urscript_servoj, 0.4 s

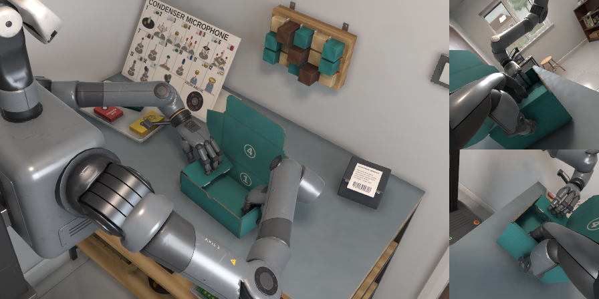R joints 22 53 -29 98 91 -76 -68, 500 -232 28, 0 -1 -100, -7 100 -1, 3, tips 17 41 121, 25 62 122, 6 60 124, -14 60 121. L joints 33 38 -43 98 99 -55 -59, 507 -14 70, -2 -40 -92, 3 92 -40, 49, tips 17 -13 124, 26 -79 125, 6 -78 124, -15 -78 121. Torso joints 682. Camera -245 -700 1059, 58 47 -67, 67 -73 7
servoj([0.3829, 0.9333, -0.5139, 1.7080, 1.5866, -1.3205, -1.1913]) # right
rq_move(246) # right
set_thumb([0.017, 0.041, 0.121]) # right
set_index([0.025, 0.062, 0.122]) # right
set_middle([0.006, 0.060, 0.124]) # right
set_ring([-0.014, 0.060, 0.121]) # right
servoj([0.5752, 0.6684, -0.7480, 1.7030, 1.7277, -0.9540, -1.0275]) # left
rq_move(125) # left
set_thumb([0.017, -0.013, 0.124]) # left
set_index([0.026, -0.079, 0.125]) # left
set_middle([0.006, -0.078, 0.124]) # left
set_ring([-0.015, -0.078, 0.121]) # left
set_torso([0.682])

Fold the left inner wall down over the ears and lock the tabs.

servoj([0.3837, 0.9273, -0.5211, 1.6968, 1.5815, -1.3176, -1.1936]) # right
rq_move(255) # right
set_thumb([0.021, 0.067, 0.107]) # right
set_index([0.024, 0.054, 0.120]) # right
set_middle([0.006, 0.046, 0.118]) # right
set_ring([-0.014, 0.059, 0.120]) # right
servoj([0.6401, 0.6722, -0.8354, 1.7200, 1.5925, -0.9538, -0.8883]) # left
rq_move(174) # left
set_thumb([0.017, -0.021, 0.123]) # left
set_index([0.026, -0.076, 0.125]) # left
set_middle([0.006, -0.077, 0.124]) # left
set_ring([-0.015, -0.073, 0.121]) # left
